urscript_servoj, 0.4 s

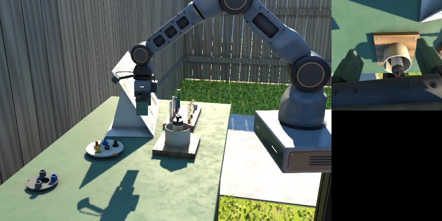R joints 13 40 87 0 52 -7, 569 -116 162, 1 -1 -100, -9 -100 0, 94. Torso joints 565. Base. Camera 535 1031 561, -3 -94 -34, -100 4 0
servoj([0.2232, 0.7064, 1.5191, -0.0039, 0.9042, -0.1269])
rq_move(0)
set_torso([0.565])
set_base([0.000, 0.000, 0.0000])

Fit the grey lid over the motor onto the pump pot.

servoj([0.2265, 0.7068, 1.5189, -0.0029, 0.9036, -0.1305])
set_base([0.014, 0.001, 0.1500])
